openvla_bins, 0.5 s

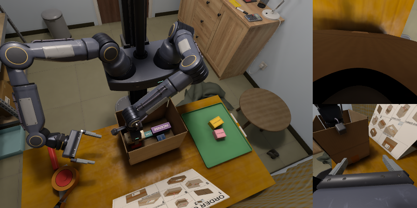R -275 203 752, 87 31 38, -7 85 -53, 108. L -117 168 881, -7 52 85, -37 -81 46, 71. Base. Camera 918, 7 -52 -85

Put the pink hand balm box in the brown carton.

128 128 128 128 128 128 250 133 90 66 128 128 128 164 128 128 128
